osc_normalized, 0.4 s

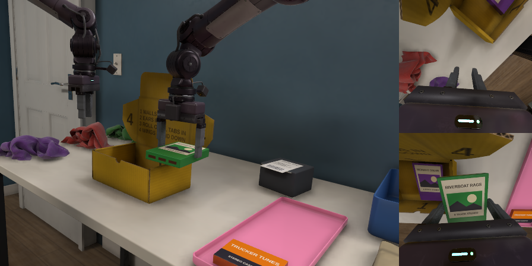R 361 -72 141, 0 0 -100, 14 -99 0, 100. L 336 310 182, 0 0 -100, -86 -51 0, 30. Base. Camera -201 -568 330, 78 60 -19, 62 -78 6

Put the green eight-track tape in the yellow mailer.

[0.050, 0.574, -0.001, 0.002, 0.002, -0.175, -0.72, 0.000, 0.000, 0.000, 0.000, 0.000, 0.000, 0.45, 0.000, 0.000, 0.000]
